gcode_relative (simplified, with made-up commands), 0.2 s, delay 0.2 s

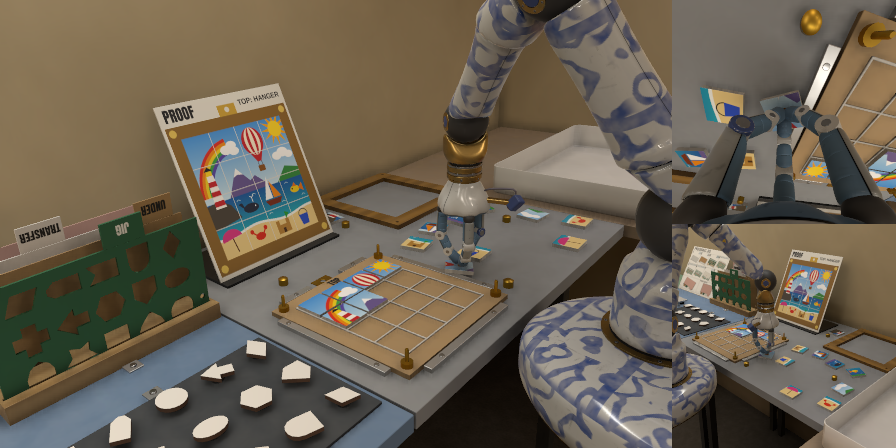R 420 -25 852, 0 0 -100, 15 99 0, 0, tips 0 -6 147, 7 5 147, -7 5 147. Base. Camera -178 769 1321, 71 -59 -37, -66 -75 -6

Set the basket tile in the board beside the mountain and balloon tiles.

G91 G1 X2.0 Y-2.2 Z1.0 A4.0 B0.2 C1.6 S49.9
M100 (thumb) 0.0 -4.4 -0.3
M100 (index) 1.8 0.7 -0.5
M100 (middle) -1.8 0.7 -0.5
